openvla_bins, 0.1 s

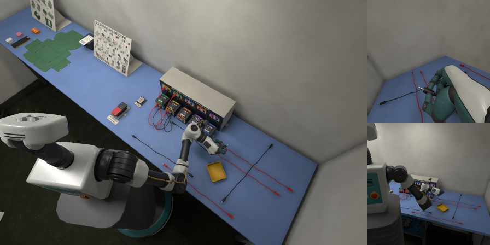R 245 147 1135, 86 16 48, 21 74 -64, 0, tips 17 36 105, 19 57 107, 7 44 64, -10 41 57, -21 41 52. Base. Camera 1207, -3 -49 -87

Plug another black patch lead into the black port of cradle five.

117 117 114 129 139 114 0 128 128 128 128 128 128 128 128 128 128 128 128 128 128 128 128 128 128
